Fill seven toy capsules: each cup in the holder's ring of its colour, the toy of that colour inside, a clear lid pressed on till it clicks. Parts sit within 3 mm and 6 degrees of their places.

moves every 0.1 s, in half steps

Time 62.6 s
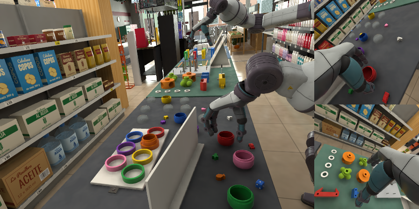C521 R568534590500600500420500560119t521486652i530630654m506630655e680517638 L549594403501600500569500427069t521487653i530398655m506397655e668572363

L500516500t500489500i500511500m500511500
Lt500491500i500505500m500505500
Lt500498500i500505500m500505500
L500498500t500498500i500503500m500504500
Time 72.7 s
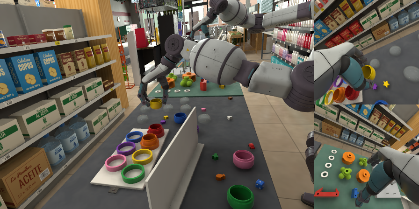C521 R568534590500600500420500560119t521486652i530630654m506630655e680517638 L490577457500600499599500490050t521478654i530407655m505409655e604555390

L478492386500508500500
L478492386500508500500t500498500
L478494386500508500500
L476496387500508500500
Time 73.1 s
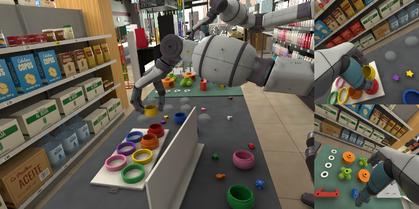C521 R568534590500600500420500560119t521486652i530630654m506630655e680517638 L485576434500600499599500484050t521479654i530407655m505409655e609548379

L476500387500508500500
L478502386500508500500
L478506386500508500500
L479512387498508501500
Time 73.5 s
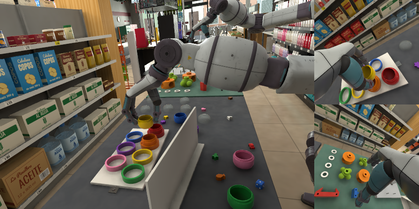C521 R568534590500600500420500560119t521486652i530630654m506630655e680517638 L480577411500600500597500478050t521479654i530407655m505409655e612545374

L477518393498508501500i499500500
L481526403498508501500
L484534421
L489538444498504501500i500501500
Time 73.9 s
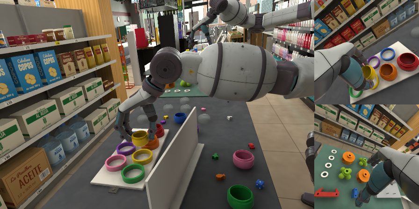C521 R568534590500600500420500560119t521486652i530630654m506630655e680517638 L477582393499600500596500473050t521479654i529407655m505409655e613543373

L494536469
L496528486
hold
L500506500
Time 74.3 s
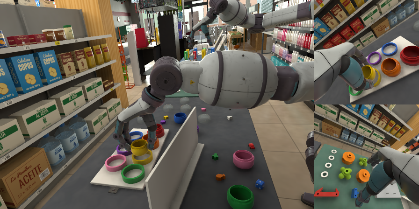C521 R568534590500600500420500560119t521486652i530630654m506630655e680517638 L476587390499600499596501472050t521479654i529407655m505409655e612545374

hold
hold
hold
L503512501501500497500
L504524500502500496500
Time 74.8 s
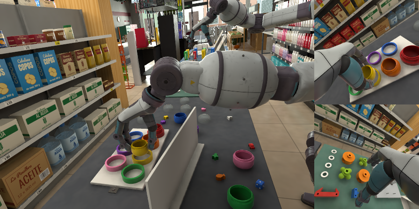C521 R568534590500600500420500560119t521486652i530630654m506630655e680516638 L476588390500600499596500472050t521479654i529407655m505409655e613545374

L504528500
L502524499
L500516500
L500510500
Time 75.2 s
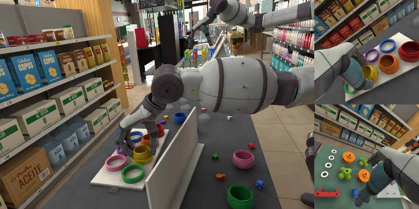C521 R568534590500600500420500560119t521486652i530630654m506630655e680517638 L477593390501600500596500472050t521479654i529407655m505409655e613547375

hold
hold
hold
L500504500499502498500t500499500
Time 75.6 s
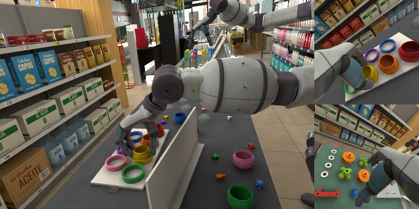C521 R569534590500600500420500560119t521486652i530630654m506630655e680517638 L477593390500600500596500472050t521479654i529407655m505409655e613547375

Lt500499500i500499500m500500501
L500504500499500498500t500501500m500499500
hold
L500502500t500502500i500499500m500498500
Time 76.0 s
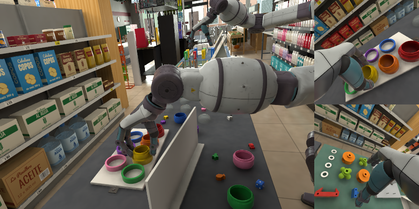C521 R569534590500600500420500560119t521486652i530630654m506630655e680517638 L477593390500600499596499472052t521480654i529406655m505409654e613547375

L500498500i500498500m500497500
L500488500t500505500i500495500m500493501
L500476500t500507500i500492500m500488500
L500458500t500509500i500490500m500488500
